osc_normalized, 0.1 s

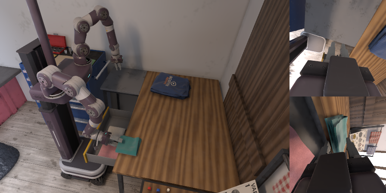R 447 -217 819, 96 0 -27, 27 0 96, 54. L 259 417 1011, 8 14 -99, 98 16 10, 20. Base. Camera 726 -943 1865, -12 76 -64, 98 19 3

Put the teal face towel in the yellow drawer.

[0.002, 0.001, 0.022, 0.000, 0.000, 0.000, 0.07, 0.000, 0.000, 0.000, 0.000, 0.000, 0.000, 0.58, 0.000, 0.000, 0.000]
